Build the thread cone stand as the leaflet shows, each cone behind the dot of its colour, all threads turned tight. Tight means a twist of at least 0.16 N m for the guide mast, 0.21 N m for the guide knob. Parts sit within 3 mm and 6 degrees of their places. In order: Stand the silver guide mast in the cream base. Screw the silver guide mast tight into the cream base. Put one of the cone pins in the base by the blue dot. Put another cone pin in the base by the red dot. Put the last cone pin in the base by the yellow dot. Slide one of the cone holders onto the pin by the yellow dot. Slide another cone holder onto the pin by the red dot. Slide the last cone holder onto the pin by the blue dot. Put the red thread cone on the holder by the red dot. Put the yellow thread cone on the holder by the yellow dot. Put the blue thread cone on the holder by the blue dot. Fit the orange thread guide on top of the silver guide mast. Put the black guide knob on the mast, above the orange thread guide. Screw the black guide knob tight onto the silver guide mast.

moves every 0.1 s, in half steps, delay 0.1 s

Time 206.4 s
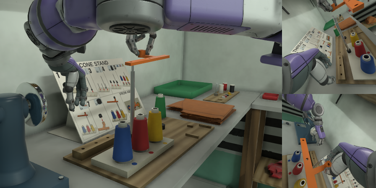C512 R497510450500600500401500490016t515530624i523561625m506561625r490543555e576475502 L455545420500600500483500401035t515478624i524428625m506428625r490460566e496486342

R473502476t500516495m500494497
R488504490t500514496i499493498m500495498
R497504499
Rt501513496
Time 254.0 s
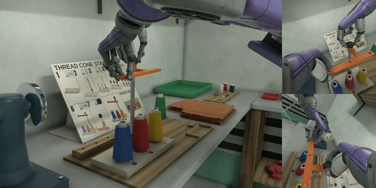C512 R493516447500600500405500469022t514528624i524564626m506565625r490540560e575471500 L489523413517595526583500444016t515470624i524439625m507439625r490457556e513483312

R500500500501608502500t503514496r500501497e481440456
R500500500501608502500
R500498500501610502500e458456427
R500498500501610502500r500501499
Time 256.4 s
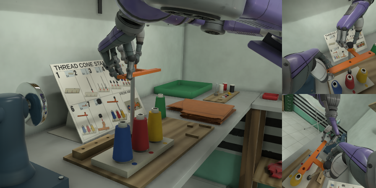C512 R493515447500600500464500407030t515525624i524569625m507569625r490540566e566483494 L489523413517595526583500444016t515470624i524439625m507439625r490457556e513483312

R500504500500454500500i500496500m500495500
Rt500499500i500496500m500501500
Ri500496500
R500500500t500501500i500501500m500499500
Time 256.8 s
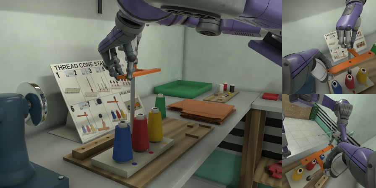C512 R493516447500600500484500401026t515525625i524565625m507567625r490540566e562484489 L489523413517595526583500444016t515469624i524439625m507439625r490457556e513483312

Rt500507498i499499499m499496499r500500499
R498500501500508500500t500509498r500500497
R498500501500526500500t500507499i500498500e515492522
R498500501501552502500t501508499i500497500m500496499r500500497
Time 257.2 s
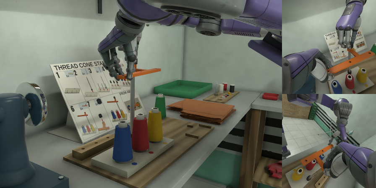C512 R493516447500600500477500403024t515527624i524566625m506566625r490540564e563484491 L489523413517595526583500444016t515470624i524439625m507439625r490457556e513483312

R498500501501582502500t501509498i500496499r500500497
R501500502501598502500t502510498i499495499m500496499r500500497e554462552
R500500500498604501500r500500497
R502498499498600501500t506511497i498493498m500496498r500501497
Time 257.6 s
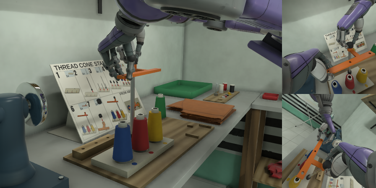C512 R493516447500600501424501435022t511528624i524566625m506565625r490540560e573477500 L488523413517595526583500444016t515469624i524439625m507439625r490457556e513484312

R501498497498600501500t508512497m500495498
R500498500501600502500t509513497i498493498m500494498r500501498
R499498498499580503500r500501498e493448472
R501498497501560502500t508510498i499494498m500497499
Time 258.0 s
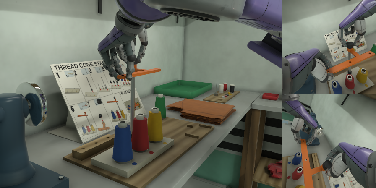C512 R493516447500600500400500494021t509529624i524566625m506564625r490542557e575466498 L488523413517595526583500444016t515469624i524439625m507439625r490457556e513483312

R501498497500536500500t504503500i500498500m500499500r500500501
Rt501499500i500501500m500502500
R500500496500498500500t500499500i500501500m500502500r500499501
R499500498500486500500t501498500i500502500m500503500
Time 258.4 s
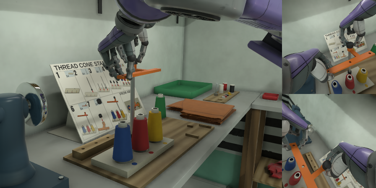C512 R493516447499600500400499508024t510527624i524567625m506566625r490542558e574463496 L488523413517595526583500444016t515469624i524439625m507439625r490457556e513483312

R499500498499474498500t501498500i500502500m500503500
R498498501501464497500t501497500i500503500m500503500
R499498503502468499500
R499500503500476500500t502498500m500502500r500499503
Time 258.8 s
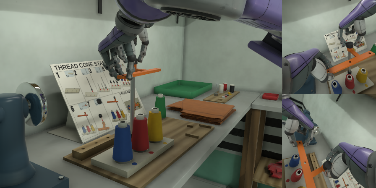C512 R493515447500600501401500488031t511524624i524570625m506569625r490541558e575467499 L489523413517595526583500444016t515469624i524439625m507439625r490457556e513483312

Rt503499500r500499506
Rt503499500r500499506
Rr500500504
Rt502500500r500500502
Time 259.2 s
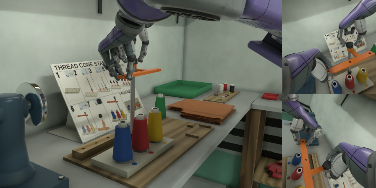C512 R493515447500600500402500482033t514523624i524571625m506570625r490540565e575468499 L489523413517595526583500444016t515469624i524439625m507439625r490457556e513483312

hold
Rr500500501
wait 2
R500498500
Rt500502500i500497500m500498500
Rt500504500i500494500m500496500
R499500498
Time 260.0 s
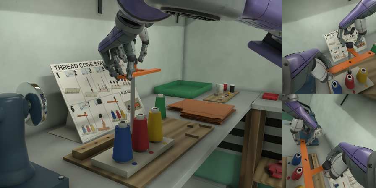C512 R493515447500600500402500483030t515524624i524569626m506569625r490540566e575468499 L489523413517595526583500444016t515469624i524439625m507439625r490457556e513483312

Rt500503501i500494500m500496501
Rt500499500i500500499m500496500
Rm500495500
Rt501507499i499495499m500498499
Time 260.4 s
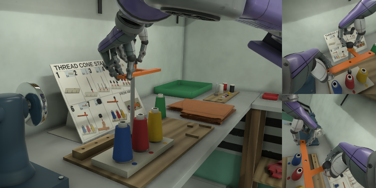C512 R493515447500600500402500483026t515525625i524566625m506565626r490540566e575467499 L489523413517595526583500444016t515469624i524439625m507439625r490457556e513483312

Rt501516496i498490498m500494497r500501498
Rt502520495i498489498m500492496r500500497
R501500502500510500500m500491496r500500497
R501500502500522500500i499489497r500500497e501482493
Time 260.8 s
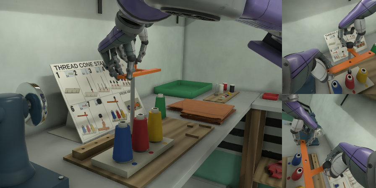C512 R493515447500600500401500485022t515527624i524564626m506564625r490540563e575467499 L489523413517595526583500444016t515469624i524439625m507439625r490457556e513483312

R500500500500538500500t502519495r500500497
R500500500500550500500t503520494m499490496r500500497
R501500502500556500500t505523493i497488496m499489496r500501497
R501498502501558502500t507525492i497488496m499487495r500501497e482468462
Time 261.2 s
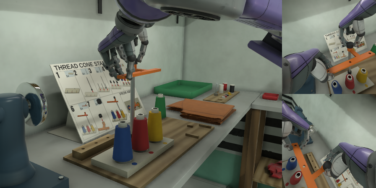C512 R493515446500600500401500516021t510528624i525562625m506565625r490541559e573463495 L488523413517595526583500444016t515469624i524439625m507439625r490457556e513483312

R501498502501560502500t510525492i497488496
R501498502500558500500r500501498
R501498502500548500500
R503498501500534500500t506519494i498490496m500490496
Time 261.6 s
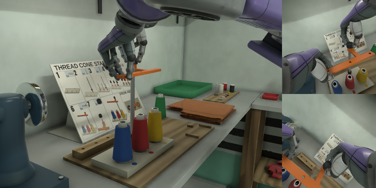C512 R493515446500600500414500551021t512528624i525563625m506565625r490542556e569458487 L488523413517595526583500444016t515469624i524439625m507439625r490457556e513483312

R503498501500520500500t502507499i499497499m500497499r500500501
Rt500499500i500501500m500501500r500499501
R501500502502492499500t500498500
R501500502502476499500t501498500i499501500m500501500
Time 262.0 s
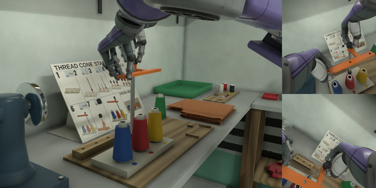C512 R493515447500600500418499557025t511526624i525565626m506567626r490541557e568458485 L488523413517595526583500444016t515469624i524439625m507439625r490457556e513483312

R500500500499456498500t501498500i499501500m500502500e519508531
R500502500499438498500t501496500i499506500m500505500r500500501
R501502502500430500500t502497500i499506499r500499505
R499502503500432500500t502499500i500504499m500502499r500499506
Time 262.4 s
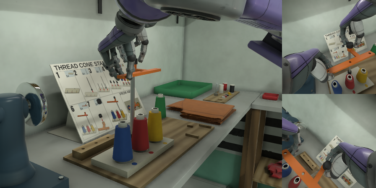C512 R493515447500600501403500522033t512522624i524571625m506571626r490541559e572461493 L489523413517595526583500444016t515469624i524439625m507439625r490457556e513483312

R498500501500444500500t502500500i500501500r500499506
R498500501500462500500i500499500e511516519
R498500501498480501500r500500502
hold
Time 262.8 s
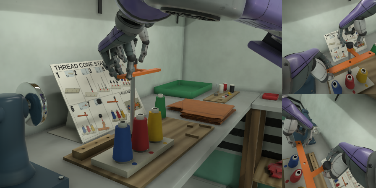C512 R493515447499600501400499493034t514522624i524571625m506571625r490540565e575465498 L489523413517595526583500444016t515469624i524439625m507439625r490457556e513483312

Rr500500501
R500500500
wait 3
R500500500
R502500499t501502500i500498500m500498500
Rt501505500i500496500m500496500
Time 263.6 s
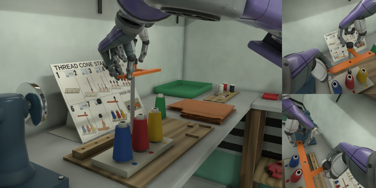C512 R493515447499600500400499492033t514523624i524570625m506571625r490540566e575466498 L489523413517595526583500444016t515469624i524439625m507439625r490457556e513483312

R500500500499500498500
Rt500504500i500496500m500496500
Rt500501500i500496500m500496500
Ri499500500m500501500
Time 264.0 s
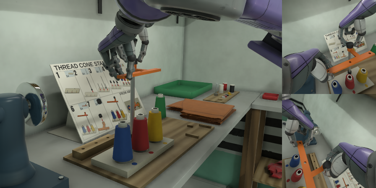C512 R493515447500600500400500492026t515526624i524567625m506567625r490540566e575466498 L489523413517595526583500444016t515469624i524439625m507439625r490457556e513483312

R500502500t501510498i499497499m500497499r500500499
Rt502520495i499492498m499492497r500500497
R500502500502502499500t502525492i499488497m499489496
R500500500500510500500r500500497
R498500501500522500500t503524491i498487496m500488495r500500497
R498500501500538500500r500500497
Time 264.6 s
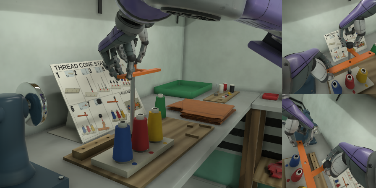C512 R494515447500600500400500497022t514529624i524566625m506566625r490540562e575465497 L489523413517595526583500444016t515469624i524439625m507439625r490457556e513483312

R500498500501550502500r500500497e485470469
R500498500501558502500r500501497
R501498502500558500500t508525492
R501500502500546500500
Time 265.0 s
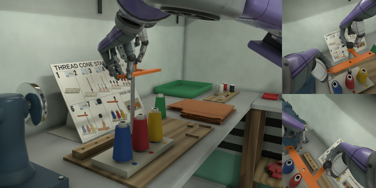C512 R494515446500600500405500531021t509529623i525564625m506566625r490541558e571460491 L488523413517595526583500444016t515469624i524439625m507439625r490457556e513483312

R499498503502534499500t512524492m499487495r500501498
R499498503502518499500
hold
Rt514524491r500502499
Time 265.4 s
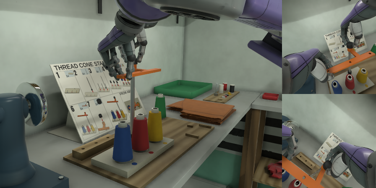C512 R494515446500600500413500549020t509530623i525564625m506566625r490542556e569459488 L488523413517595526583500444016t515469624i524439625m507439625r490457556e513483312

hold
R500498500500502500500
Rt515524491i496488496
hold
Rt516525491
R500498500
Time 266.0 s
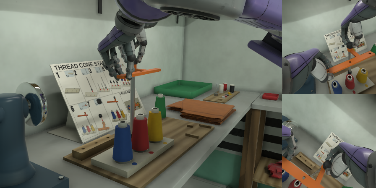C512 R494515447500600500413500549021t514529624i524566625m505565624r490544555e569459488 L488523413517595526583500444016t515469624i524439625m507439625r490457556e513483312

hold
Rt509525491i497485496m500490496
hold
hold
hold
